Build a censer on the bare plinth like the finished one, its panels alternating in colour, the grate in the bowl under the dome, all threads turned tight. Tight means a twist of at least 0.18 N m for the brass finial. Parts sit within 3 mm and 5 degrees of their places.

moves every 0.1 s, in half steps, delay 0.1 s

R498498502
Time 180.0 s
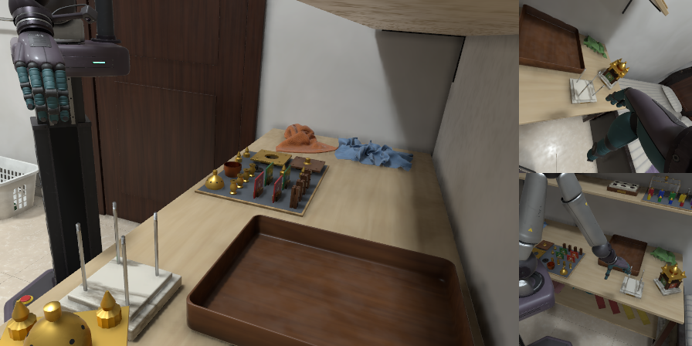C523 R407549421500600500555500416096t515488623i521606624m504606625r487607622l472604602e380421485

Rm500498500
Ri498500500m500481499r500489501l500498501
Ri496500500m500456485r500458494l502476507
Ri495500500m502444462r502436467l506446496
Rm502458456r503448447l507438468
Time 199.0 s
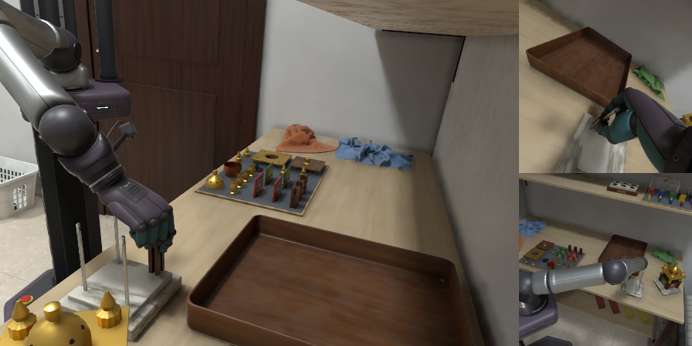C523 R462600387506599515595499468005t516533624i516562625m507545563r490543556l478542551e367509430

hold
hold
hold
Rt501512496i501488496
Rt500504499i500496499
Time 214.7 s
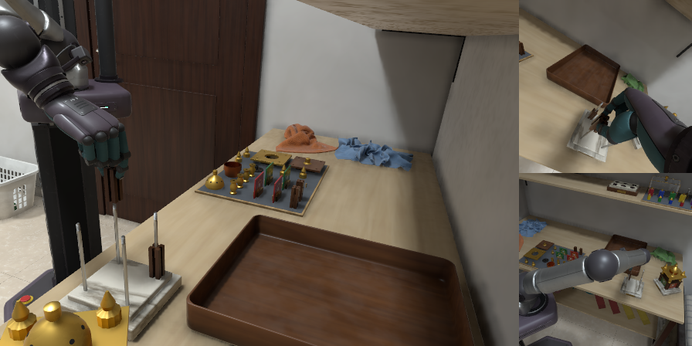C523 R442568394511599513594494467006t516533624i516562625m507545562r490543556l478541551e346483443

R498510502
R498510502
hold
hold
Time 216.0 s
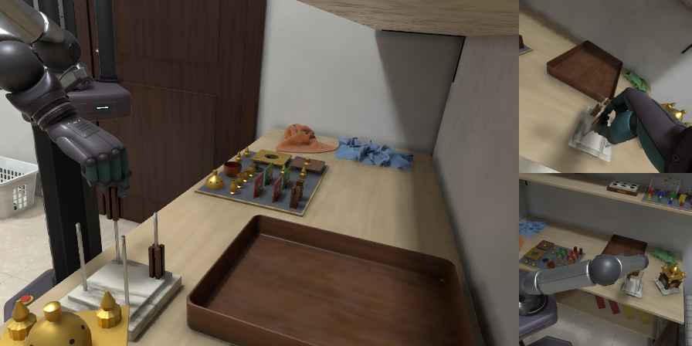C523 R442579394511598514594494467006t516533624i516562625m507545562r490543556l478541551e347489439

R500564502
R500564502
R500564502
R500562502
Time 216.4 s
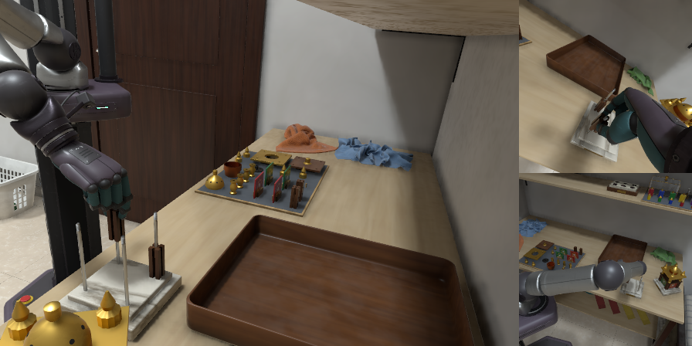C523 R442590394511599514594494467006t516533624i516562625m507545562r490543556l478541551e347496436

R500558502
R500546502
R498534502
hold
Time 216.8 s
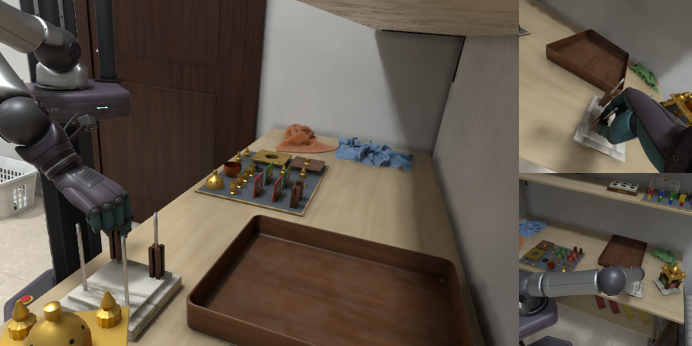C523 R442599394511598514594494467006t516533624i516561625m507545562r490543556l478541551e348502433

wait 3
Rt501508498i501492498
Rt500499500i500499500
Rt500498500i500502500
Rt500496500i500504500
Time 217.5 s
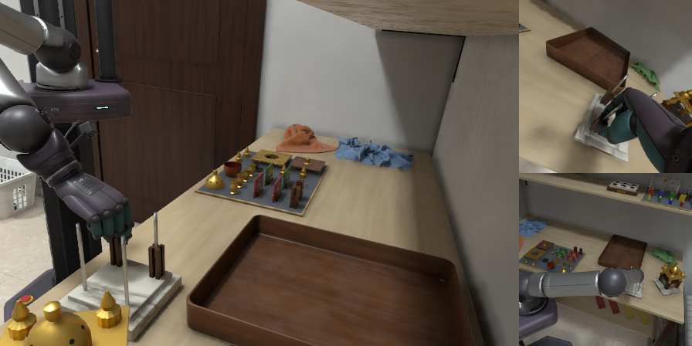C523 R442600394511599513594494467007t516532624i516562626m507545562r490543556l478541551e348502433

Rt500494500i500506500m500499503r500499502l500499501
Ri499505500m500499506r500498504l501497503
Rt499497500r500499503l501498505
Ri499500500m499500506r500499506
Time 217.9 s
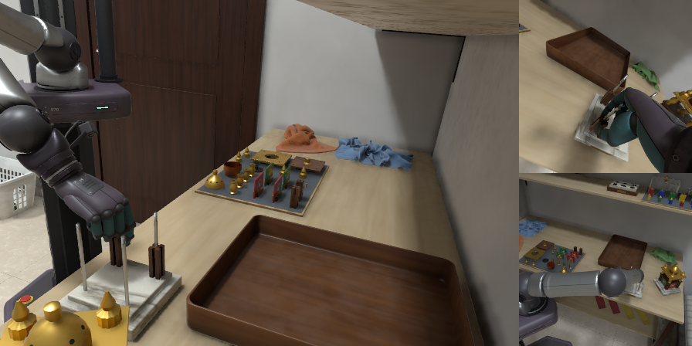C523 R442600394511599513594494467016t516526625i516568626m507544567r490541559l478539553e348502433

Rm499500506
Rm500500502r500499505l500501503
Rm500500502l500500504
Rm500500502r500500502l500500502
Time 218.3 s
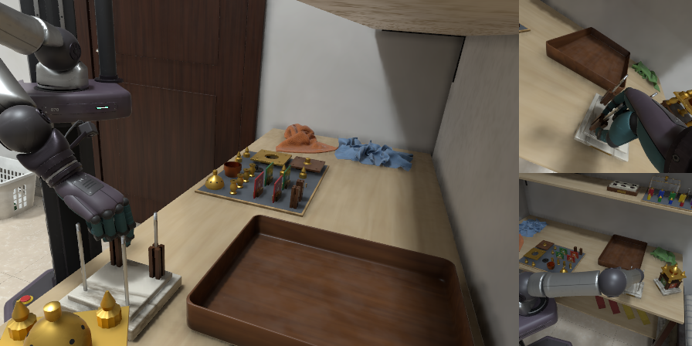C523 R442600394511599513594494467016t515525624i515568626m506544572r490540564l478539556e348502433

Rl501500501
Rl501500501
R500496502m500500501
R500476502
R500450502
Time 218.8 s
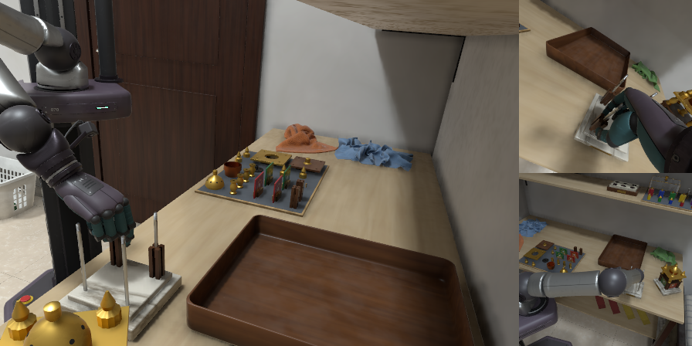C523 R442600394511599513594494467016t515525624i515568626m506544574r490540566l479539560e348502433

R500412500
R498384502
R503366506
R510364515
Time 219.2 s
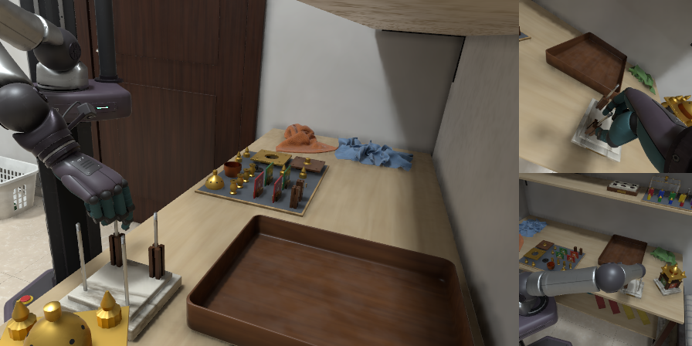C523 R442589394511599513594494467016t515525624i515568626m506544574r490540566l479539560e347495436

R531390536e514432538
R555424561i500501500e533442532
R579468586502500502500e554456523
R593498598
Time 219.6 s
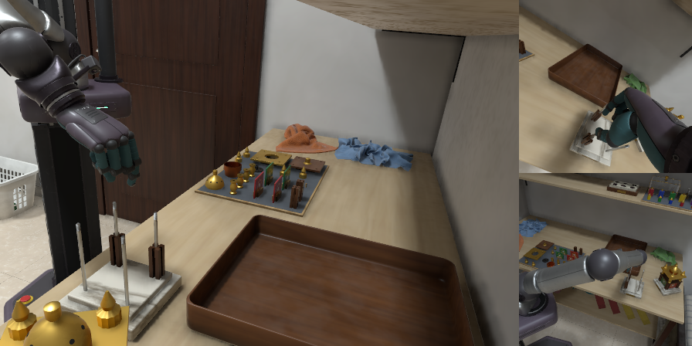C523 R448569400511599513594494467016t515525624i515569626m506544574r490540566l479539560e351480444

R596518603503498504500
R598524605t500499500
R596526605
R598526607500500502500
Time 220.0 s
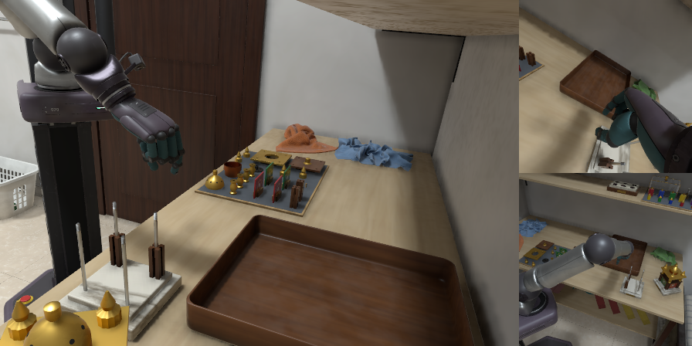C523 R464572416509599515595496468016t515525624i515569626m506544574r490540566l479539560e365476447

R598526607
R598526607500500502500
R596526605
R596526605500498502500
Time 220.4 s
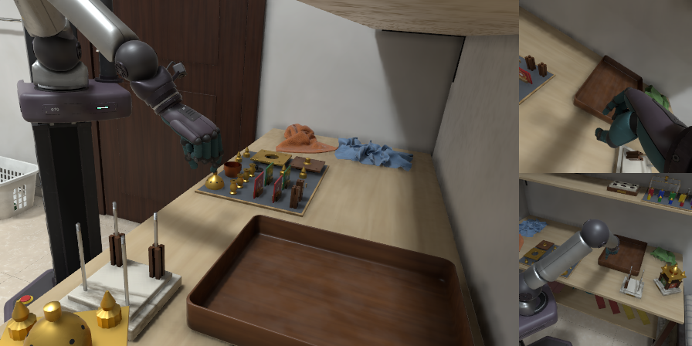C523 R480577434507599515595498468017t515524624i515569626m506544574r490540566l479539560e384473453

R596526605
R598526605
R596528605500500500500
R596526605
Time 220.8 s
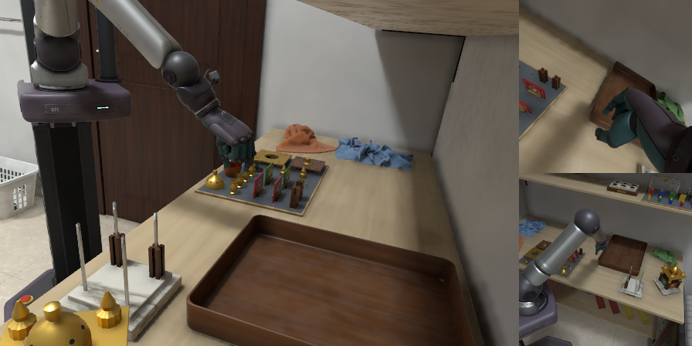C523 R496581451506599516595499468017t515524624i515569626m506544574r490540566l479539560e402474463

R596526605
R596526605500500500500
R596526605
R596526605
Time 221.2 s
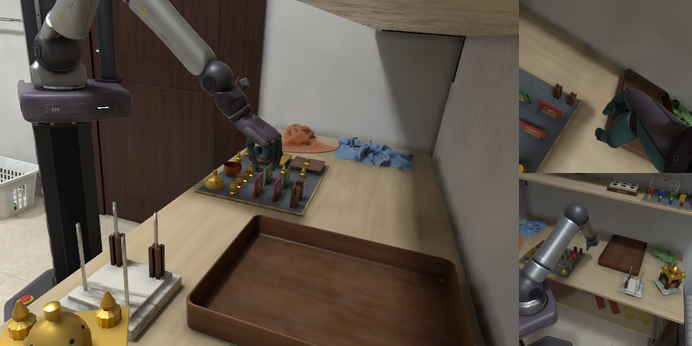C523 R513586468506599516595499468017t515524624i515569626m506544574r490540566l479539560e419477477

R596526605
R594526604
R584530595500500500500
R570534581
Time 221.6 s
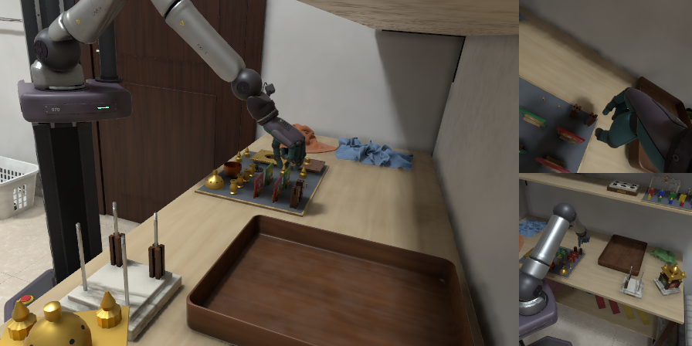C523 R529591485506599516595500468017t515524624i515569626m506544574r490540566l479539560e432485492

R546542554
R524544529
R508532511
R500516502
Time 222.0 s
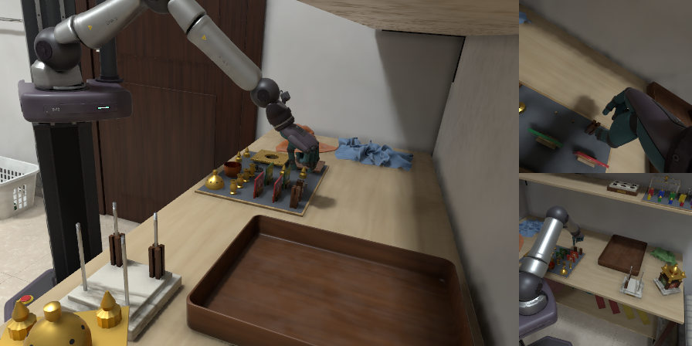C523 R537597494505599516595500468017t515524624i515569626m506544574r490540566l479539560e437491498

hold
hold
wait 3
R494498499
hold
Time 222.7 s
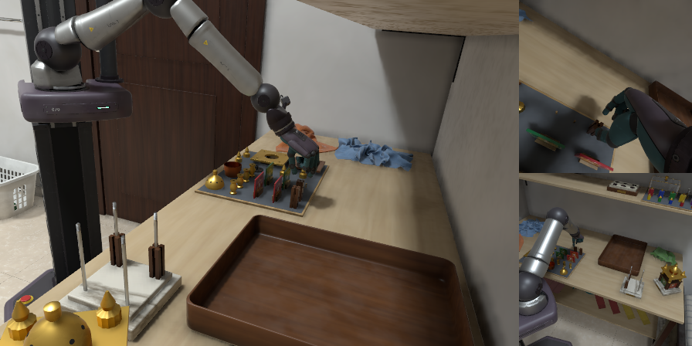C523 R537599494506599516595500468017t515524624i515569626m506544574r490540566l479539560e438493498

hold
hold
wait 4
R498508500
R498518500
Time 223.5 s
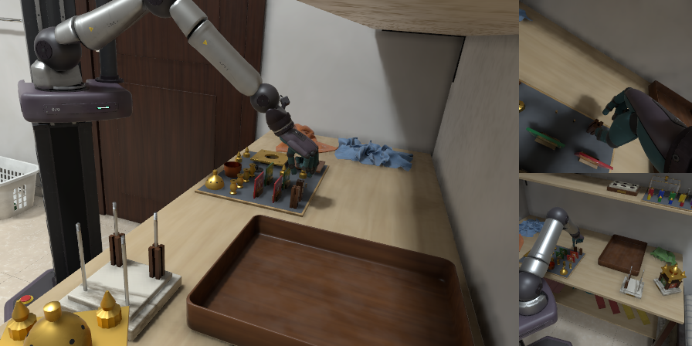C523 R537599494506599516595500468017t515524624i515569626m506544574r490540566l479539560e438493498

R498528500
R498530500
R498530500
R496528503
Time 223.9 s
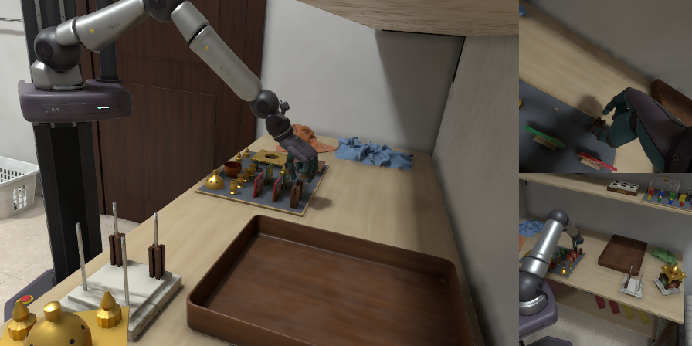C523 R537605494505599516595500468017t515524624i515569626m506544574r490540566l479539560e439496498

R496518503
hold
R498502500
hold
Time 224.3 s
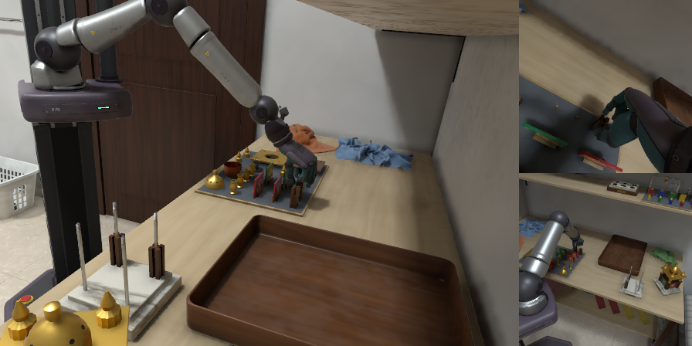C523 R537607494506599516595500468017t515524624i515569626m506544574r490540566l479539560e440498498

Rt500506500i500494500
hold
Ri500494500
Rt500505500i500493500
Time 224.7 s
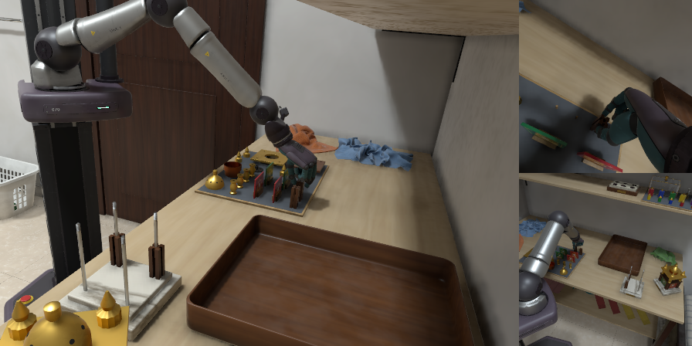C523 R537607494506599516595500468009t515530625i515564626m506544574r490540566l479539560e440498498

Rt500504500i501494500
Rt500501499i500497499
Rt500508497i501492497m500500499r500500499l500500499
Rt501515495i502486495m500500497r500500497l500500497
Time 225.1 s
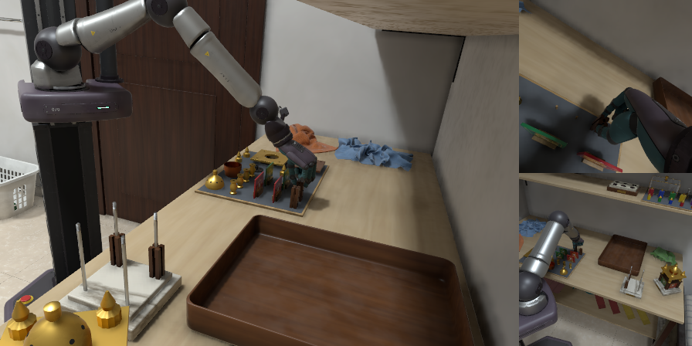C523 R537607494506599516595500468008t515530625i515561626m506544574r490540566l479539560e440498498

Rt502518494i503484494
Ri503484494m500500497r500500497
Rt502517495i503483494m500500497r500500497l501501498
Rm500500497l501501498
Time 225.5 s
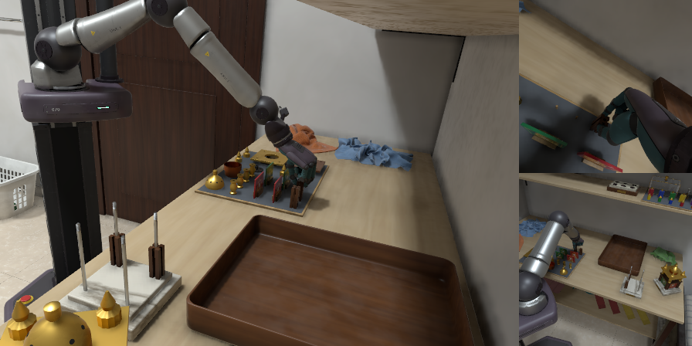C523 R537607494506599516595500468006t515531624i516560625m506544570r490540562l479540556e440498498

R498488500m500500497r500500497l501501498
R498474500m500500497r500500497l500500498
R498460500
R496456501m500500497r500501497l500500498
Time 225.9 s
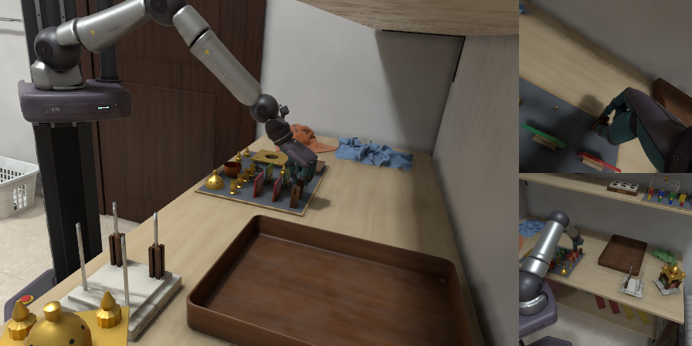C523 R537604494506599516595500468006t515532624i516560626m507544567r490540559l479540554e439496498

R496462501
R496476501m500500497l500501498
hold
Rt503517495m500501498r500501499
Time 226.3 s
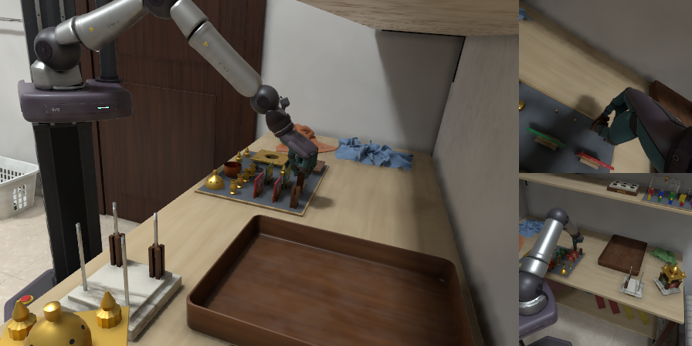C523 R537600494506599516595500468006t515532624i516560626m507544564r490541557l478541552e438493498

hold
hold
R498476500
R495452497
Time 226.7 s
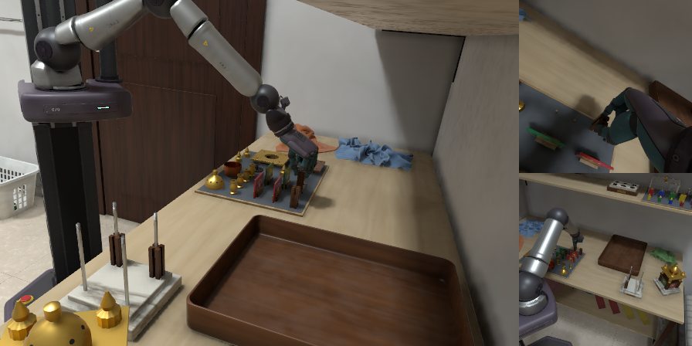C523 R537600494506599516595500468006t516532624i516560626m507545563r490542556l478541551e438493498

R488422484
R473408464
R456414436
R438432410
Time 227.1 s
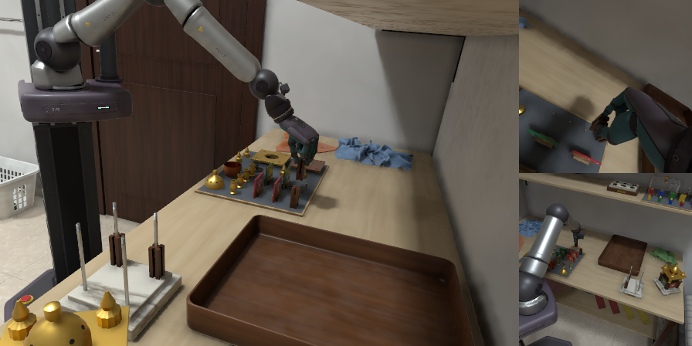C523 R535588491506599516595500468006t516532624i516560626m507545563r490542556l478541551e434487497

R428450393500502500500
R423460386
R423464386
R423466384
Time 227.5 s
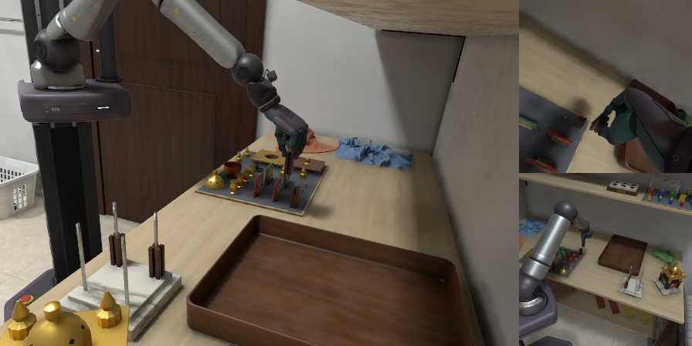C523 R522579471506599516595499467006t516532624i516560626m507545563r490542556l478541551e421477482

R423468384
R421470384
R423470384
R421470384
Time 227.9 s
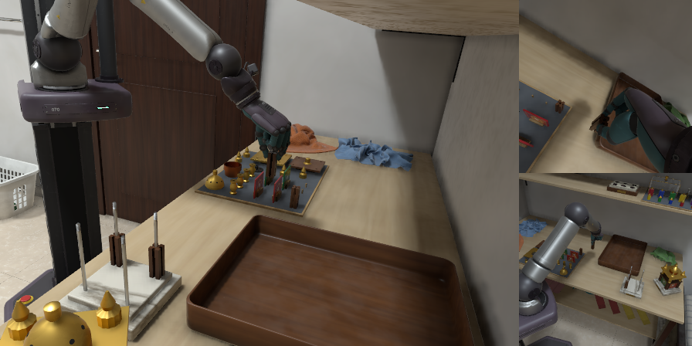C523 R510574452506599516595499467006t516532624i516560626m507545563r490542556l478541551e408474468

R421472384
R422472382
R422474382
R422474382500502500500
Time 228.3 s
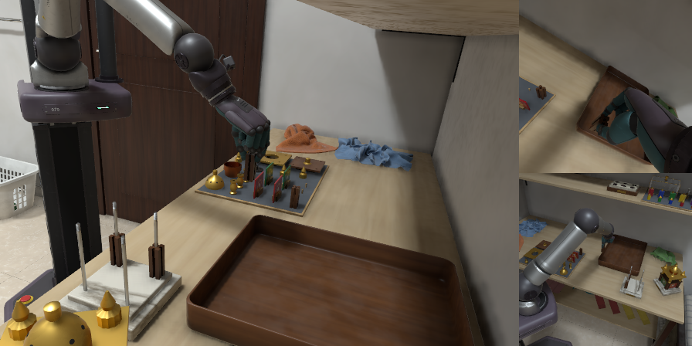C523 R497570432506599516595499467006t516532624i516560626m507545563r490542556l478541551e396475458

R420476382
R420476382
R420478382500502498500
R420478382
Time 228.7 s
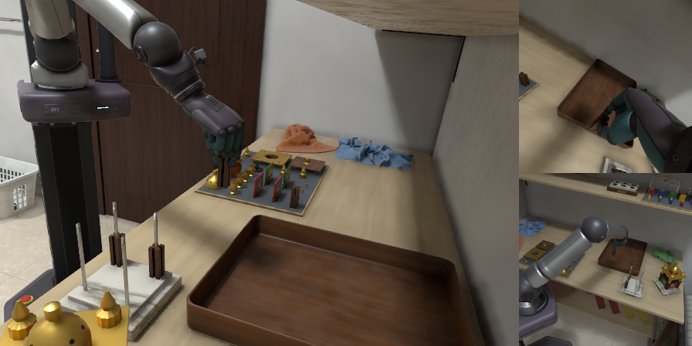C523 R485566413506599516594499467006t516532624i516560626m507545563r490542556l478541551e385477450

R420478382500502498500
R420480382500502500500
R421482384500502500500
R421482384500502500500
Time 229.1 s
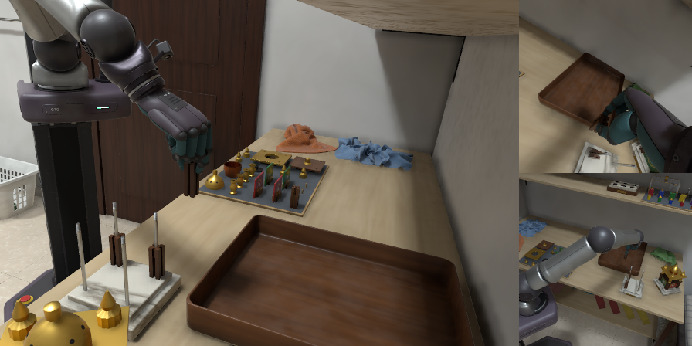C523 R472563393507599516594499466006t516532624i516560626m507545563r490542556l478541551e377482444

R421484384
R423486386500502500500
R433496399
R446506419498502498500
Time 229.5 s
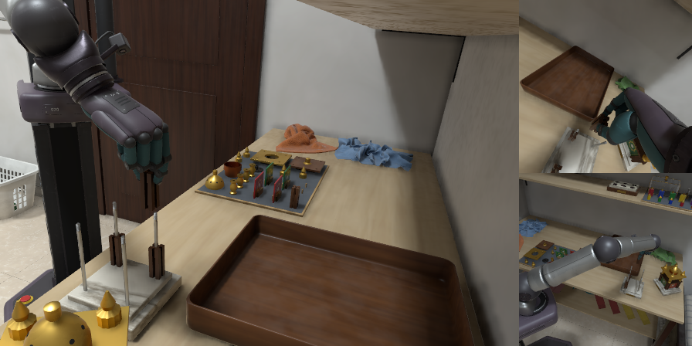C523 R461561376507598516594499465006t516532624i516560626m507545563r490542556l478541551e374488440

R464524449
R478534473
R491528491
R496516499
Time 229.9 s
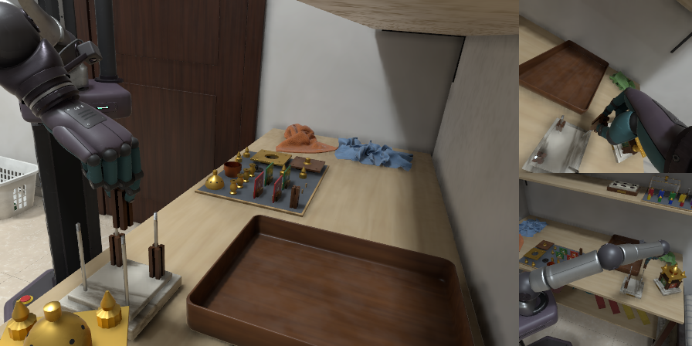C523 R456566367508599515593498464006t516532624i516560626m507545563r490542556l478541551e373496435

hold
hold
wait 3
R501498504
hold
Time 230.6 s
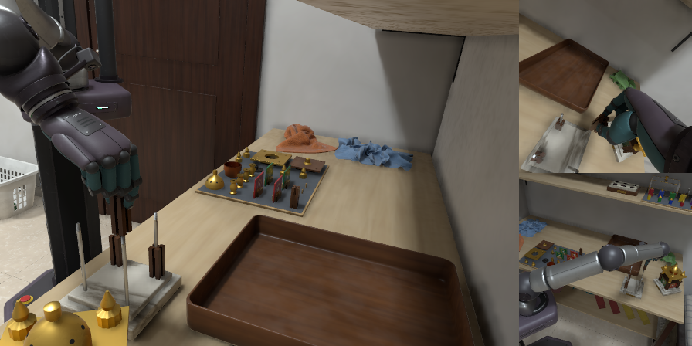C523 R455566367508599515593498464006t516532624i516560626m507545563r490542556l478541551e372496435

R501498504
hold
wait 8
R498502502500498502500
R498504500500496502500
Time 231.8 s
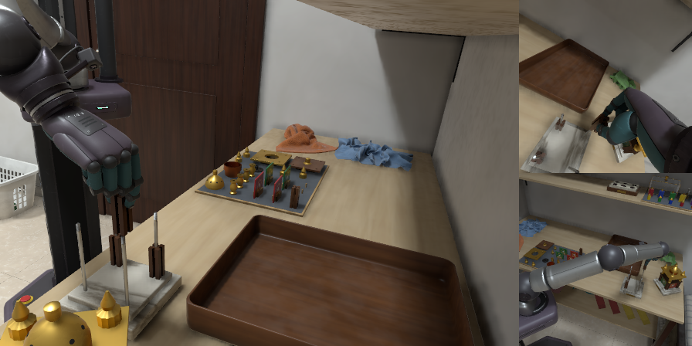C523 R456566367508599515593498464006t516532624i516560626m507545563r490542556l478541551e373496435

R498508500
R498510500
R498512502
R498512502
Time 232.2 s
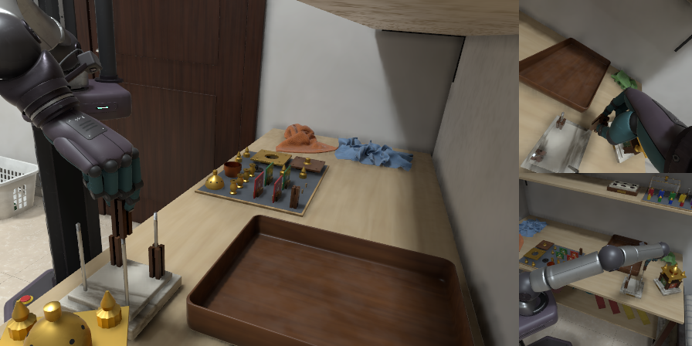C523 R456568367507599515594499466006t516532624i516560626m507545563r490542556l478541551e373497435

R498512502
R498508502
hold
hold
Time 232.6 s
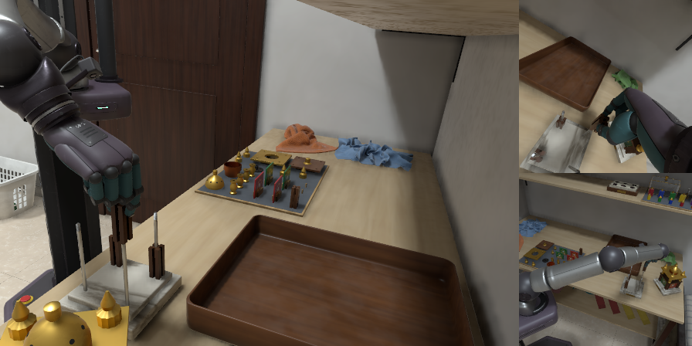C523 R456570367507599515594499466006t516532624i516560626m507545563r490542556l478541551e373498434

hold
R498510502
R498520502
R498538502e497526490
R498548502
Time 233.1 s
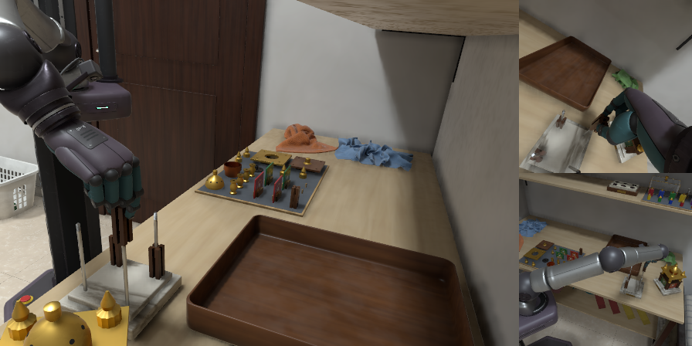C523 R456572367507599515594499466006t516532624i516560626m507545563r490542556l478541551e373500434

R498558502
R498562502
R500564502
R500564502
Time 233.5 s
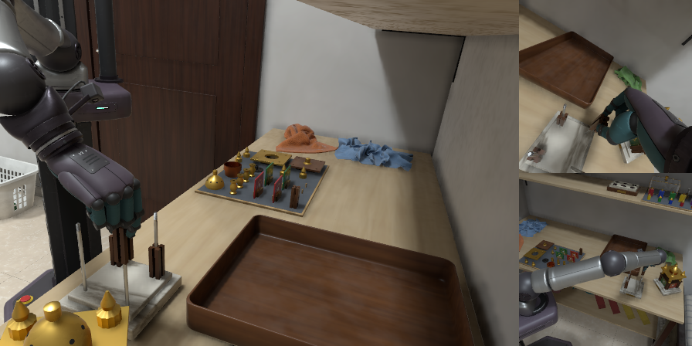C523 R456582367507599515594499466006t516532624i516560626m507545563r490542556l478541551e373505432

R500564502
R498564502
R498562502
R498558502
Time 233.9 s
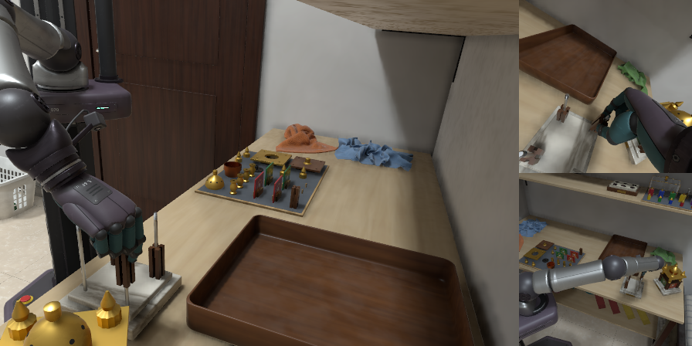C523 R456592367507599515594499466006t516532624i516560626m507545563r490542556l478541551e374511430

R498546502
R498532502
R498518502
hold
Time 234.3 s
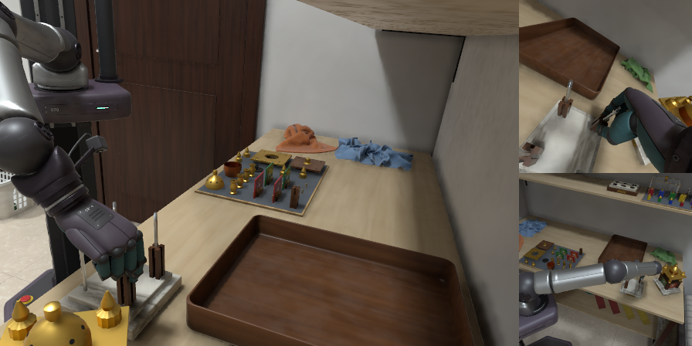C523 R456600367507599515594499466006t516532624i516560626m507545563r490542556l478541551e374516430

hold
hold
Rt502508498i501491497
Rt500499500i500499500
Rt500498500i500502500
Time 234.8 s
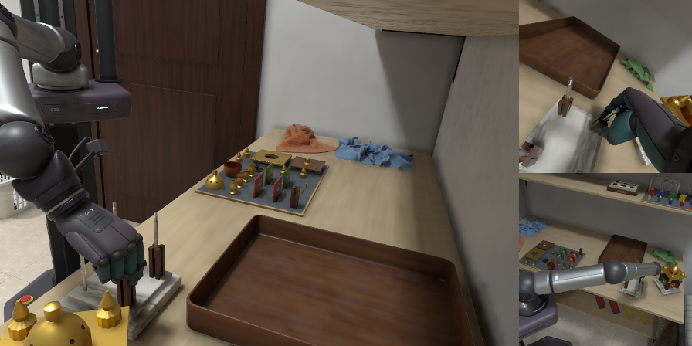C523 R456601367507599515594499466007t516531624i516561626m507545563r490542556l478541551e374516430

Rt500496500i500504500
Rt500494500i500508500m500500502r500499502l500499502
Ri499507500m500501504l500499504
Rt499498500i499504500m500500506r500499506l500499503
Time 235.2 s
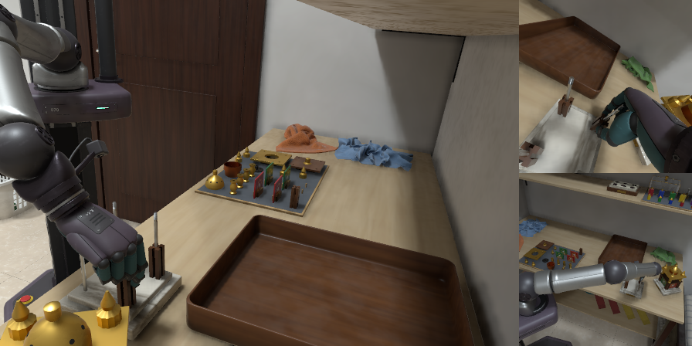C523 R456601367507599515594499466013t516527624i516565626m507545563r490542557l478541552e374516430

Rm500500506r500499504l501499505
Rt500501500l501499504
Ri500499500r500500502l501499504
Rm500500502r500500502l500500502
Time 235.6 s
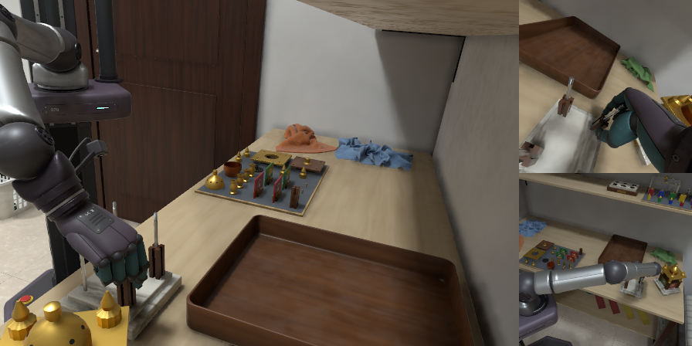C523 R456601367507599515594499466017t515525624i515569626m507545570r490540562l479539558e374516430

hold
Rr500500502l500500501
Rm499500502r500500502
R498494500
R498474500m500499501
R500448500m500499501
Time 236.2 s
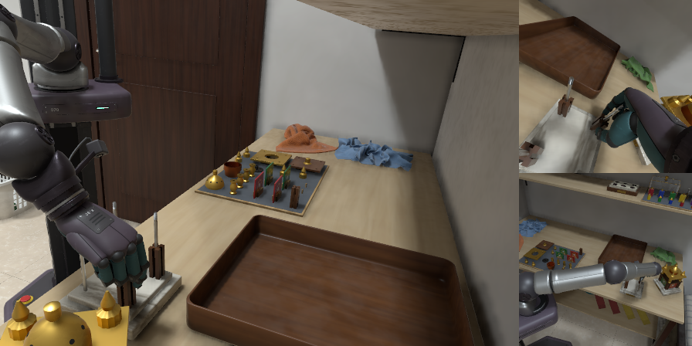C523 R456600367507599515594499466016t515525624i515569626m506545573r490540565l479539560e374515430

R500410502
R501382504
R503364508m500500501
R510364515
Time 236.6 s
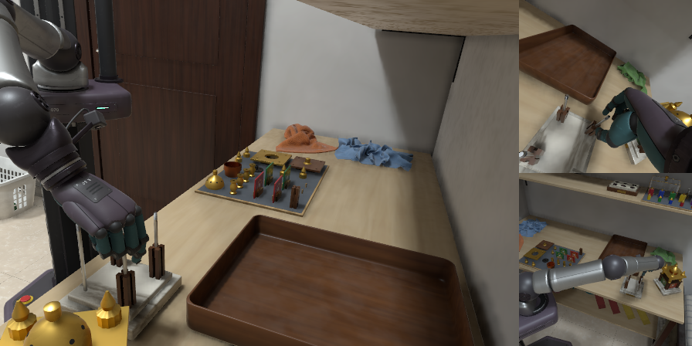C523 R456583367507599515594499466016t515525624i515568626m506544574r490540565l479539560e373505432

R531390536
R557424560
R579468586
R591498598502498500500
